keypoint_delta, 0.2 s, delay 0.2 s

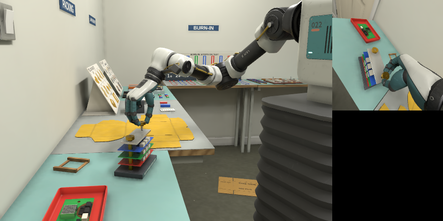R -81 246 920, 3 100 -1, -86 2 -52, 19, tips 14 28 124, 23 62 125, 6 63 125, -10 42 56, -22 42 50. Base. Camera 1190, 0 22 97, 100 0 0

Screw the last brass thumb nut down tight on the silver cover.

R500506500488500492513500507t501512497i500496499m500495499r500499501l500500500 B500500500
